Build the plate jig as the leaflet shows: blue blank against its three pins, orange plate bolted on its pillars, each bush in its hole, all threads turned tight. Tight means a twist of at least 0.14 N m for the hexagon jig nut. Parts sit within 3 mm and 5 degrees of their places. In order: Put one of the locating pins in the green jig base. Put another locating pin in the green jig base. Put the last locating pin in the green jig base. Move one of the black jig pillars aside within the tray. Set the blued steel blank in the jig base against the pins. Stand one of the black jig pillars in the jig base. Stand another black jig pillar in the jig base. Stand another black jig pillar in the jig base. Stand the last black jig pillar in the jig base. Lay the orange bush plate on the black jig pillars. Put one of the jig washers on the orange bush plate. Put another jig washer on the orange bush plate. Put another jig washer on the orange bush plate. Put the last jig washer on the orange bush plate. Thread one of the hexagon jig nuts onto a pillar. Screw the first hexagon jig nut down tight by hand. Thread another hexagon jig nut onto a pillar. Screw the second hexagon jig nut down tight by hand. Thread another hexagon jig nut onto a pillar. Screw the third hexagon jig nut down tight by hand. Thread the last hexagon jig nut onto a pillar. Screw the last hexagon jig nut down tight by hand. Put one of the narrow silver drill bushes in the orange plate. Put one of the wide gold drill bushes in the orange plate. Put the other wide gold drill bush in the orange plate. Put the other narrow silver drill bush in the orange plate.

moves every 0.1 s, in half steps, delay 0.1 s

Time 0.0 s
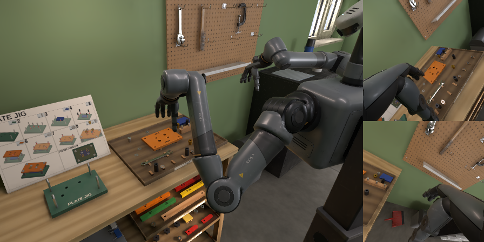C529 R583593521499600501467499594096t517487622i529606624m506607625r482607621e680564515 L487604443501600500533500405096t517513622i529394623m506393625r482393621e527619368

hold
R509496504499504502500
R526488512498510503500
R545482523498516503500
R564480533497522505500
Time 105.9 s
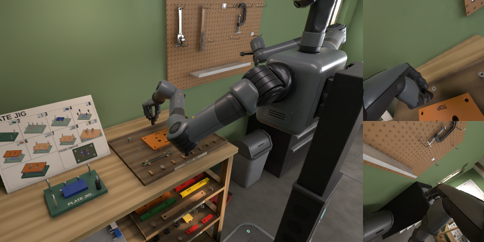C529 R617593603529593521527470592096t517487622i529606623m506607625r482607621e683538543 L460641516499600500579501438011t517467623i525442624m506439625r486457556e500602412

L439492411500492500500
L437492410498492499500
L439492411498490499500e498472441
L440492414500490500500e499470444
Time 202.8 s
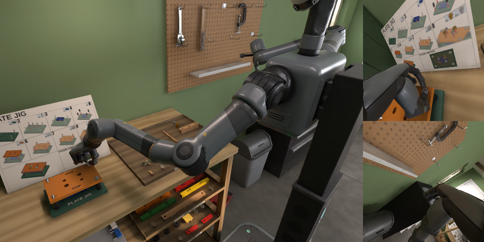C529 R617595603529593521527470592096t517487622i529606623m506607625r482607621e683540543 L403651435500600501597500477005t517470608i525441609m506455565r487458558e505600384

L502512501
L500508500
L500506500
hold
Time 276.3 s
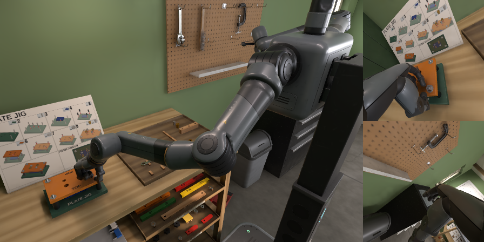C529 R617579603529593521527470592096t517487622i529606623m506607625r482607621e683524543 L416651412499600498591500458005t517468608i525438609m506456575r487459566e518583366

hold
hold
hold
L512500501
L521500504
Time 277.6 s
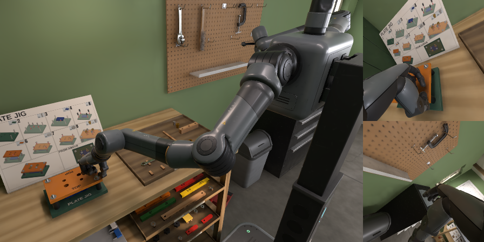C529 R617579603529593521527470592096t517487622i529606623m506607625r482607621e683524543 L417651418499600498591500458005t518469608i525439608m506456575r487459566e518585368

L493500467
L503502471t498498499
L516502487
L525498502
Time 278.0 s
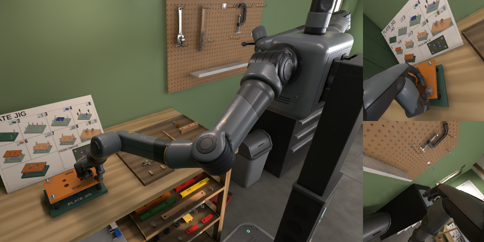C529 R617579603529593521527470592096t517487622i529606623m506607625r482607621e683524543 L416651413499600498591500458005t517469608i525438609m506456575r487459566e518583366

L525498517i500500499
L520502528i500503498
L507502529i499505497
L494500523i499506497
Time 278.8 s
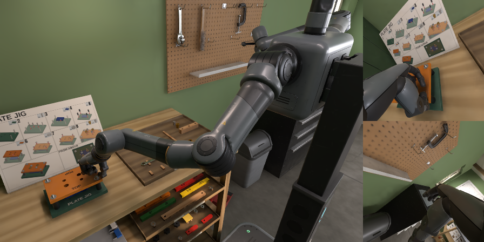C529 R617579603529593521527470592096t517487622i529606623m506607625r482607621e683524543 L417651418499600499591500458005t517469607i525439609m506456575r487459566e518585368

L497500472
L508500474t500501501
L519500489e515492481
L523500501
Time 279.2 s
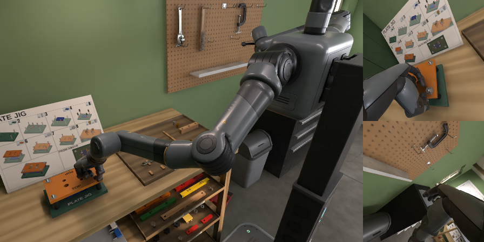C529 R617579603529593521527470592096t517487622i529606623m506607625r482607621e683524543 L416651413499600498591500458005t517468607i525439609m506456575r487459566e518584366

L521500516
L517502526
L506502528
L492500523
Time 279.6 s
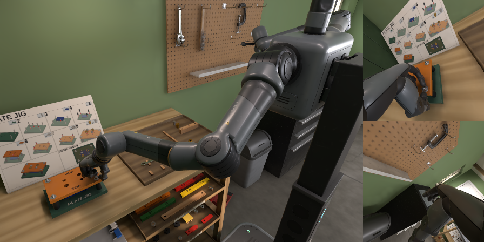C529 R617579603529593521527470592096t517487622i529606623m506607625r482607621e683524543 L420651416499600498591500458006t517469608i525438609m506456575r487459566e520584365

L481498511
L477500499
L478500486
L485500476t500499500
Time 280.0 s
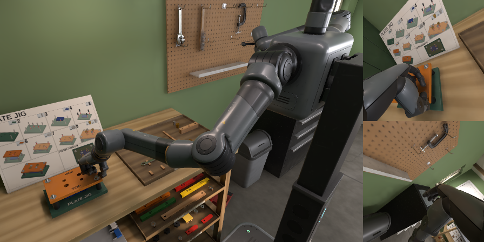C529 R617579603529593521527470592096t517487622i529606623m506607625r482607621e683524543 L417651418499600498591500458006t518469608i525439609m506456575r487459566e517584368

L496502471
L507502476t499498499
L518500488
L524498499
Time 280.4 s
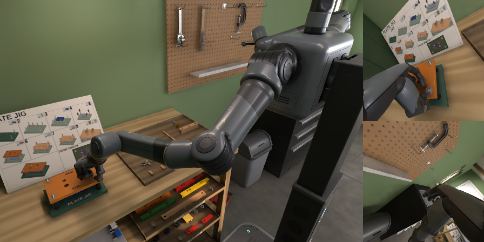C529 R617579603529593521527470592096t517487622i529606623m506607625r482607621e683524543 L416651413499600499591500458005t517469608i525439609m506456575r487459566e518583366

L523498516
L517500526
L504502527
L490500522
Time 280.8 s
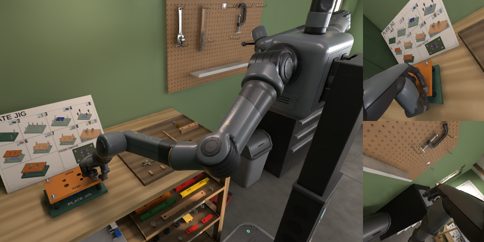C529 R617579603529593521527470592096t517487622i529606623m506607625r482607621e683524543 L421651416499600498591500458005t517468607i525438609m506456575r487459566e520584365

L481500511
L477502499t501501500
L478498486
L485498476
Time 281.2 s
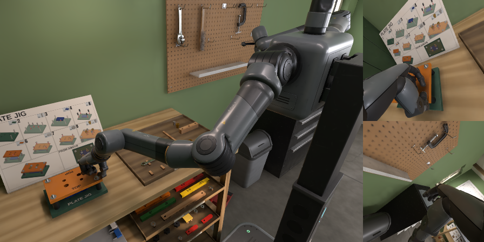C529 R617579603529593521527470592096t517487622i529606623m506607625r482607621e683524543 L417651418499600498591500458006t517469607i525439609m506456575r487459566e517584368

L496500473
L507500476
L507500486
hold
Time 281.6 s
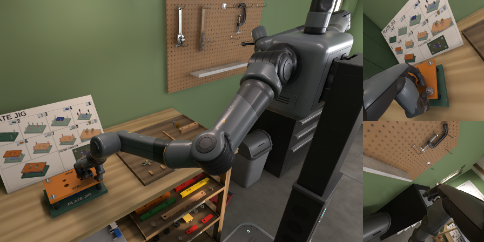C529 R617579603529593521527470592096t517487622i529606623m506607625r482607621e683524543 L416651413499600499591500458006t518469607i525439609m506456575r487459566e518583366

hold
L502500501
hold
hold
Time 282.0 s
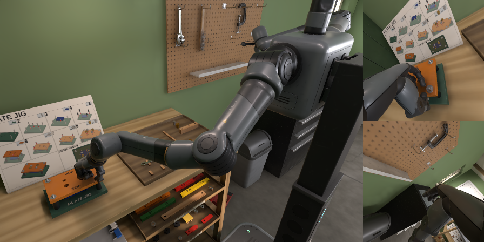C529 R617579603529593521527470592096t517487622i529606623m506607625r482607621e683524543 L417651413499600498591500458006t518469607i525439609m506456575r487459566e518583366

L512500501
L521498504
L521500516
L515502524
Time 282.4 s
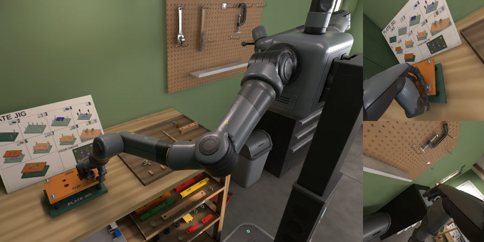C529 R617579603529593521527470592096t517487622i529606623m506607625r482607621e683524543 L419651413499600498591500458006t518469607i525437610m506456575r487459566e520583365

L504502527
L491500525
L481500514
L477500499
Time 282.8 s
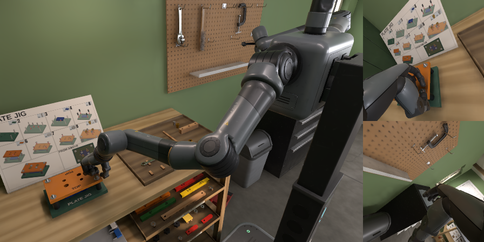C529 R617579603529593521527470592096t517487622i529606623m506607625r482607621e683524543 L420651418499600498591500458006t518469607i525439609m506456575r487459566e519585366

L479498484
L486498474
L497500472t499499500
L508500477
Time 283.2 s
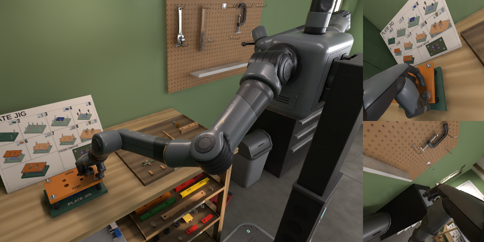C529 R617579603529593521527470592096t517487622i529606623m506607625r482607621e683524543 L416651416499600498591500458006t518470607i525439609m506456575r487459566e517584368

L518500488
L524500499
L523500516
L517502526
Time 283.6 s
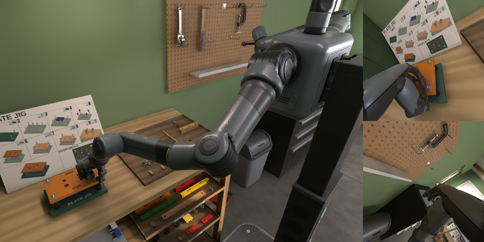C529 R617579603529593521527470592096t517487622i529606623m506607625r482607621e683524543 L419651413499600499591500458006t517469607i525438609m506456575r487459566e520583365

L503502528
L489500524
L479500513
L477500499
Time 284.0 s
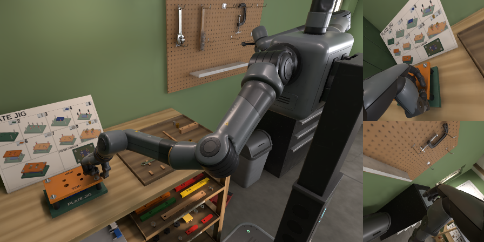C529 R617579603529593521527470592096t517487622i529606623m506607625r482607621e683524543 L420651418499600499591500458005t517469607i525439609m506456575r487459566e519585366

L479498484
L486498474
L497500472
L508500477
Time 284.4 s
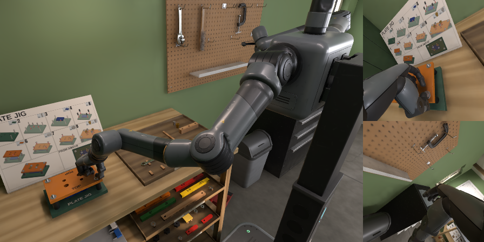C529 R618579603529593521527470592096t517487622i529606623m506607625r482607621e683524543 L416651416499600498591500458006t517469607i525439609m506456575r487459566e517584368

L518500488e513492480
L524500499
L523500516
L517502526
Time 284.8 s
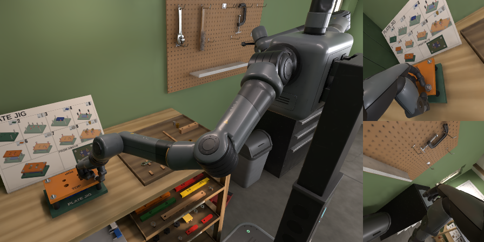C529 R617579603529593521527470592096t517487622i529606623m506607625r482607621e683524543 L419651413499600499591500458006t517469607i525437610m506456575r487459566e519583364

L504502527
L492500523
L481498514
L477500499
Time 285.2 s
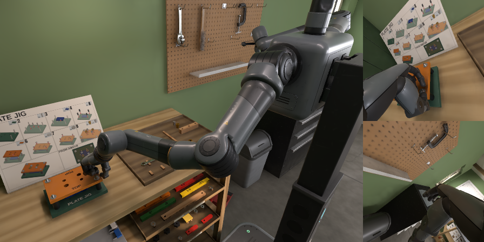C529 R617579603529593521527470592096t517487622i529606623m506607625r482607621e683524543 L420651418499600498591500458005t517469607i525439609m506456575r487459566e519584366

L478498486
L485500476
L497500472
L511500473
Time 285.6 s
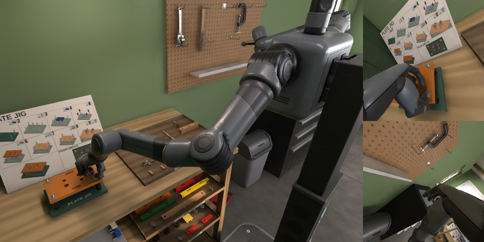C529 R617579603529593521527470592096t517487622i529606623m506607625r482607621e683524543 L415651416499600498591500458005t517469607i525439609m506456575r487459566e516583368

L518498488
L523500501
L521500516
L515502524
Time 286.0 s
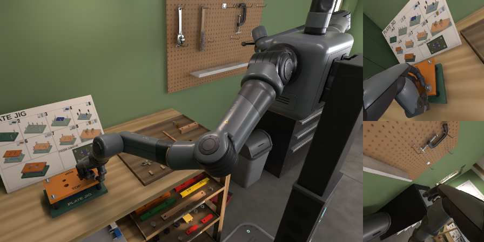C529 R617579603529593521527470592096t517487622i529606623m506607625r482607621e683524543 L419651413499600499591500458005t517469607i525439609m506456575r487459566e519583364

L503502528
L492500523
L481500511
L477500499
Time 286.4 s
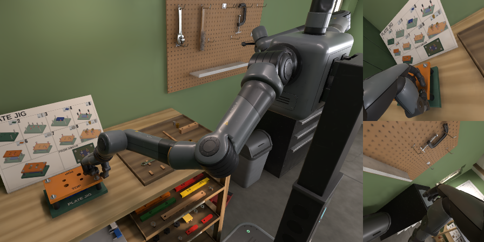C529 R617579603529593521527470592096t517487622i529606623m506607625r482607621e683524543 L420651418499600498591500458005t517469607i525439609m506456575r487459566e519584366

L478498486
L485498476
L499500473
L508500474
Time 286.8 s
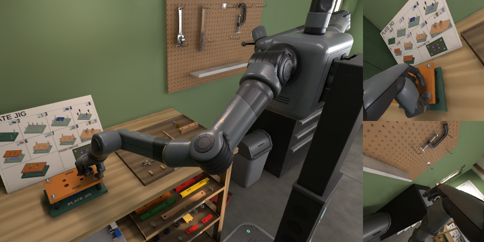C529 R617579603529593521527470592096t517487622i529606623m506607625r482607621e683524543 L415651416499600498591500458005t517469607i525439609m506456575r487459566e516583368

L507498486
hold
L500500500
hold
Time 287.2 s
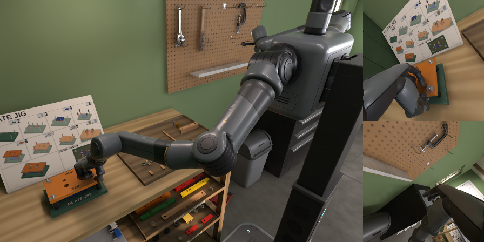C529 R617579603529593521527470592096t517487622i529606623m506607625r482607621e683524543 L417651413499600499591500458005t517469607i525439609m506456575r487459566e518583365

L502500501
L511500502
L521500504
L522500514
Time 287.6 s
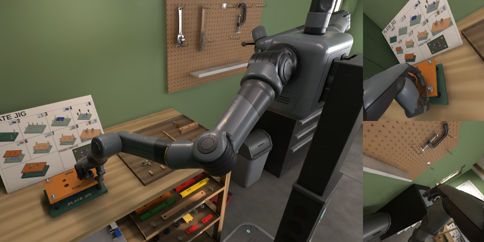C529 R617579603529593521527470592096t517487622i529606623m506607625r482607621e683524543 L417651413499600498591500458005t517469607i525439609m506456575r487459566e519583365

L516500523
L503502528
L491500525
L481500514
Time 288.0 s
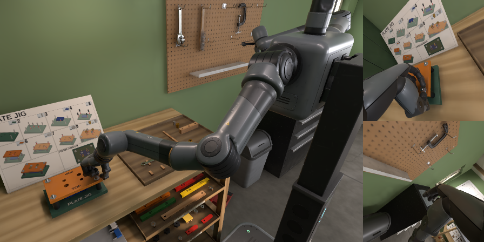C529 R617579603529593521527470592096t517487622i529606623m506607625r482607621e683524543 L420651417499600498591500458005t517469607i525439609m506456575r487459566e520584365

L477500499
L479498484
L486498474
L497500472
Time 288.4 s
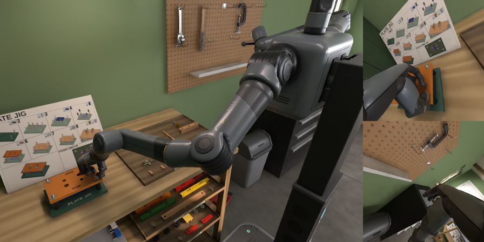C529 R617579603529593521527470592096t517487622i529606623m506607625r482607621e683524543 L416651418499600498591500458005t517469607i525439609m506456575r487459566e517584368

L508500477
L519498489
L524500499
L522500514
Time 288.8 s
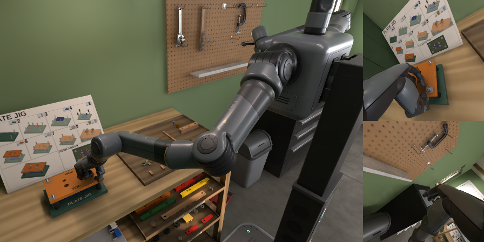C529 R617579603529593521527470592096t517487622i529606623m506607625r482607621e683524543 L417651413499600498591500458005t517469607i525439609m506456575r487459566e519583365

L515500524
L503502528
L491502525
L479500513
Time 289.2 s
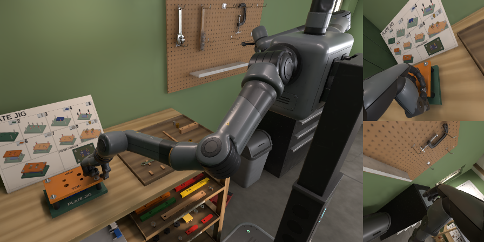C529 R617579603529593521527470592096t517487622i529606623m506607625r482607621e683524543 L421651417499600498591500458005t517469607i525439609m506456575r487459566e520584365

L477500499
L479498484
L486498474
L497500472
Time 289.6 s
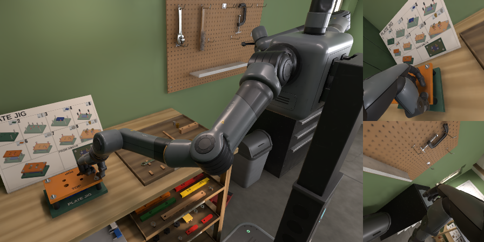C529 R617579603529593521527470592096t517487622i529606623m506607625r482607621e683524543 L416651418499600498591500458005t517469607i525439609m506456575r487459566e517584368

L510500478
L519498489
L524500499e516496484
L522500514e511500491
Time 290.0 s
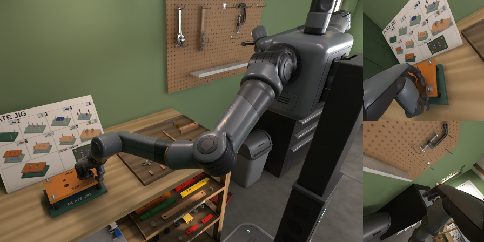C529 R617579603529593521527470592096t517487622i529606623m506607625r482607621e683524543 L417651413499600498591500458005t517469607i525439609m506456575r487459566e519583365

L515500524e504506501
L503502528e498508511
L491502525
L479500513
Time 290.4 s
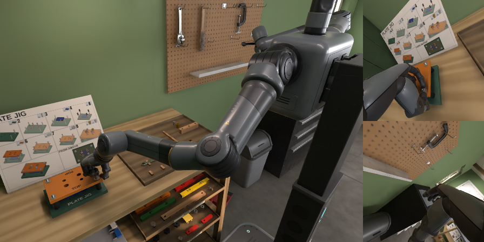C529 R617579603529593521527470592096t517487622i529606623m506607625r482607621e683524543 L420651417499600498591500458005t517469607i525439609m506456575r487459566e520584365

L475500498
L479498484
L488498475
L499500473
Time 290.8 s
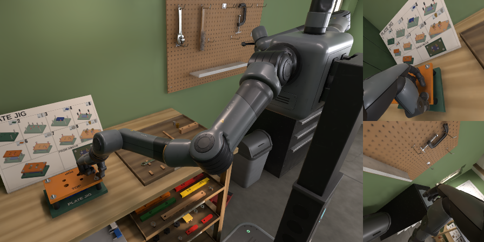C529 R617579603529593521527470592096t517487622i529606623m506607625r482607621e683524543 L416651418499600498591500458005t517469607i525439609m506456575r487459566e516583368

L509500475
L518498488
L523498501
L522500517
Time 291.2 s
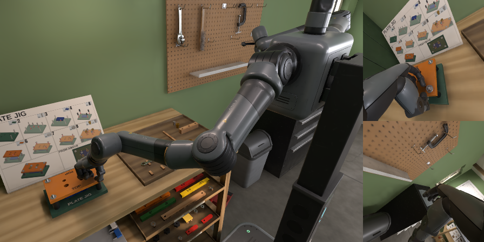C529 R617579603529593521527470592096t517487622i529606623m506607625r482607621e683524543 L417651413499600498591500458005t517469607i525439609m506456575r487459566e518582365

L515502524
L503502528
L491500525
L481500511
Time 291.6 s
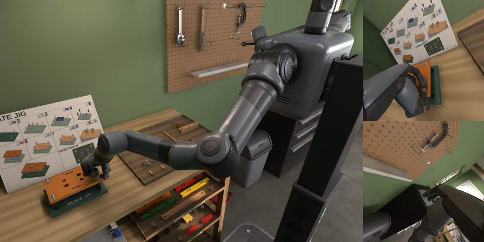C529 R617579603529593521527470592096t517487622i529606623m506607625r482607621e683524543 L421651417499600498591500458005t517469607i525439609m506456575r487459566e520584365

L476500496
L479498484
L487498477
L503500485
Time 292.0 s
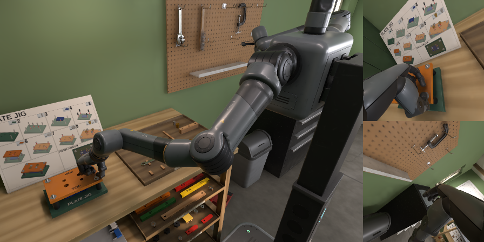C529 R617579603529593521527470592096t517487622i529606623m506607625r482607621e683524543 L416651417499600498591500458005t517469607i525439609m506456575r487459566e517584368

L518500498
L517500504
hold
L500500500
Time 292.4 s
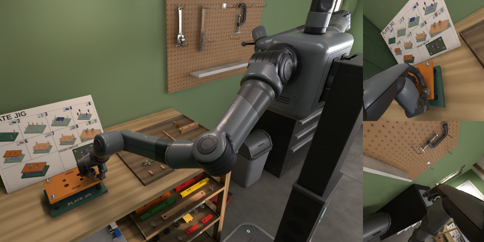C529 R617579603529593521527470592096t517487622i529606623m506607625r482607621e683524543 L418651416499600498591500458005t517469607i525439609m506456575r487459566e518583366

hold
L499500502
L502502508
L504504515
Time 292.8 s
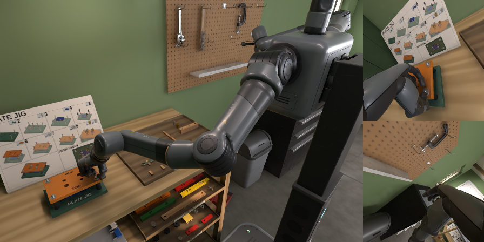C529 R617579603529593521527470592096t517487622i529606623m506607625r482607621e683524543 L418651416499600498591500458005t517469607i525439609m506456575r487459566e518583366

L496502514
L485500504
L481500489
L484500477
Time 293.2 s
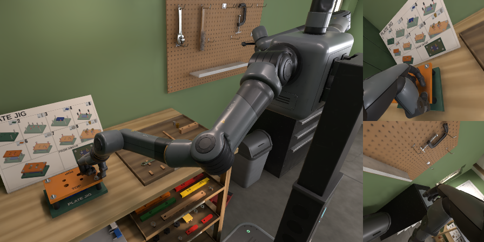C529 R618579603529593521527470592096t517487622i529606623m506607625r482607621e683524543 L417651418499600498591500458008t518471608i525439609m506456575r487459566e517584368

L493502471t499496499
L507502476
L519500486
L524498499
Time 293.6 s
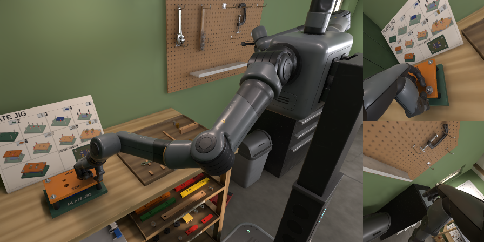C529 R617579603529593521527470592096t517487622i529606623m506607625r482607621e683524543 L416652413499600498591500458004t517468607i525439609m506456575r487459566e517583366

L523500516t500501500
L520502528
L507502529i500504498
L493502524i500504498
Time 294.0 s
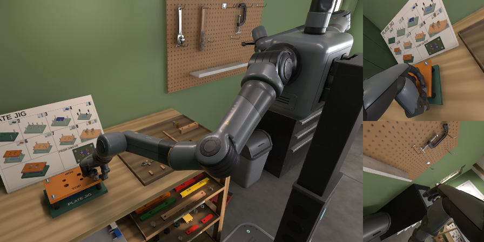C529 R617579603529593521527470592096t517487622i529606623m506607625r482607621e683524543 L420651416499600498591500458006t517469607i525437610m506456575r487459566e520584365

L481500511t500500501i500501500
L475500498
L478500486
L485500476
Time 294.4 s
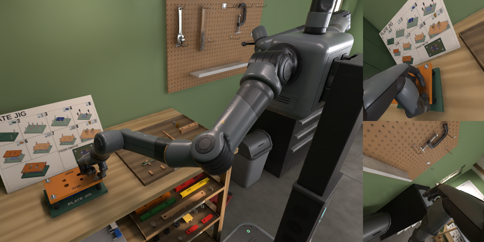C529 R618579603529593521527470592096t517487622i529606623m506607625r482607621e683524543 L417651418499600499591500458007t519471608i525439609m506456575r487459566e517584368

L493502467t497497499
L501502467
L516504484
L523500498
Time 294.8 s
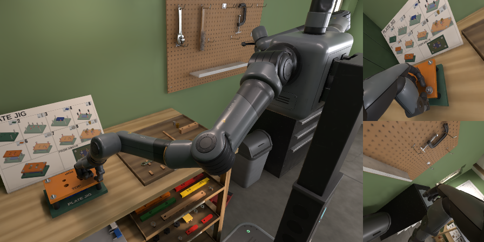C529 R617579603529593521527470592096t517487622i529606623m506607625r482607621e683524543 L416651413499600498591500458005t517469607i525439609m506456575r487459566e517583366

L523498516
L521500531i500502499
L511502534
R504500501 L495500526i500504498
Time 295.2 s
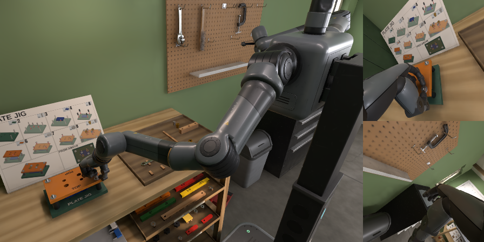C529 R617579603529593521527470592096t517487622i529606623m506607625r482607621e682524544 L420652416499600498591500458006t517468607i525437610m506456575r487459566e520584365

R501500498 L481500511i500501499
R497500498 L474500495
L478500483
L483500474t499499500
